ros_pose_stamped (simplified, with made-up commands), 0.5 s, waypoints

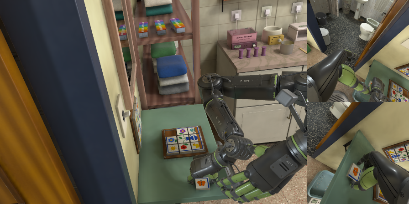R 422 -141 18, -5 -25 -97, 98 -18 0, 37, tips 15 11 125, 15 82 126, 6 44 74, -10 40 66, -21 39 59. L 389 40 285, 29 -69 -66, -77 -58 27, 96, tips 15 12 123, 21 -106 124, 4 -106 125, -13 -107 122, -28 -104 102. Base. Camera 574 415 738, -3 -84 -54, -99 12 -12
right_pose: {position: {x: 0.4218, y: -0.1411, z: 0.0180}, orientation: {x: 0.762, y: 0.635, z: -0.100, w: 0.083}}
right_gripper: {position: 0.0367}
right_thumb: {thumb_x: 0.0146, thumb_y: 0.0113, thumb_z: 0.1246}
right_index: {index_x: 0.0153, index_y: 0.0824, index_z: 0.1256}
right_middle: {middle_x: 0.0060, middle_y: 0.0436, middle_z: 0.0737}
right_ring: {ring_x: -0.0097, ring_y: 0.0405, ring_z: 0.0658}
right_little: {little_x: -0.0213, little_y: 0.0388, little_z: 0.0593}
left_pose: {position: {x: 0.3894, y: 0.0396, z: 0.2849}, orientation: {x: 0.838, y: -0.358, z: 0.296, w: 0.286}}
left_gripper: {position: 0.0960}
left_thumb: {thumb_x: 0.0150, thumb_y: 0.0120, thumb_z: 0.1231}
left_index: {index_x: 0.0211, index_y: -0.1056, index_z: 0.1242}
left_middle: {middle_x: 0.0040, middle_y: -0.1062, middle_z: 0.1253}
left_ring: {ring_x: -0.0126, ring_y: -0.1069, ring_z: 0.1215}
left_little: {little_x: -0.0282, little_y: -0.1044, little_z: 0.1022}
base: {forward: 0.0000, left: 0.0000, turn_left: 0.000}

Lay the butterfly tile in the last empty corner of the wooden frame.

right_pose: {position: {x: 0.4210, y: -0.1412, z: 0.0142}, orientation: {x: 0.762, y: 0.635, z: -0.100, w: 0.083}}
right_gripper: {position: 0.0295}
right_thumb: {thumb_x: 0.0156, thumb_y: 0.0163, thumb_z: 0.1245}
right_index: {index_x: 0.0153, index_y: 0.0776, index_z: 0.1255}
right_middle: {middle_x: 0.0057, middle_y: 0.0437, middle_z: 0.0737}
right_ring: {ring_x: -0.0097, ring_y: 0.0405, ring_z: 0.0660}
right_little: {little_x: -0.0211, little_y: 0.0388, little_z: 0.0593}
left_pose: {position: {x: 0.3893, y: 0.0396, z: 0.2850}, orientation: {x: 0.838, y: -0.358, z: 0.296, w: 0.285}}
